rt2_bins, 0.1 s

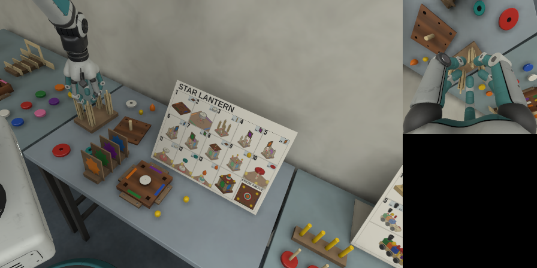R 391 431 165, 0 -1 -100, -35 94 -1, 34, tips 0 -25 147, 24 -8 146, 15 20 146, -15 20 146, -24 -8 146. Base. Camera 214 -346 755, 50 51 -70, 79 -59 13

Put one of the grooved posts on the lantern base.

0 127 130 126 128 128 128 201 128 128 128 128 128 128 128 128 128 128 128 128 128 128 128 128 128 128
